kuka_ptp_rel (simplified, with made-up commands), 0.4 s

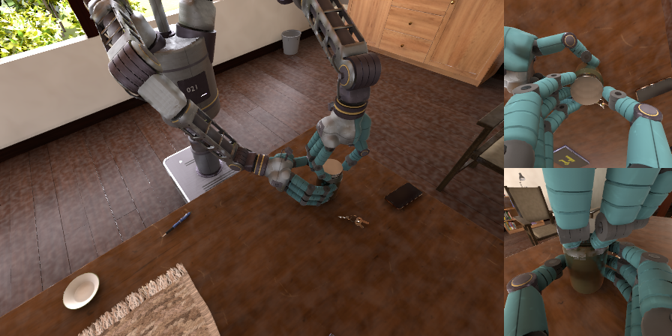R joints 11 89 10 79 131 50 -105, 903 148 70, 74 64 -21, 66 -75 0, 81, tips 0 -59 231, 37 49 234, 0 50 234, -37 49 234. L joints 10 77 31 44 126 -71 82, 913 156 160, -2 0 -100, 49 87 -1, 69, tips 0 47 232, 37 -38 233, 0 -50 234, -37 -31 231. Torso joints 236. Camera 1240 -370 812, -58 34 -74, 59 81 -8

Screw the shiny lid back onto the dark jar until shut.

R: PTP_REL {A1 0.02, A2 0.01, A3 -0.02, A4 -0.04, A5 -0.03, A6 -0.01, A7 0.06}
R: GRIP(66.2)
L: PTP_REL {A1 1.28, A2 0.81, A3 4.48, A4 0.64, A5 -4.78, A6 -1.15, A7 -41.04}
L: GRIP(53.6)
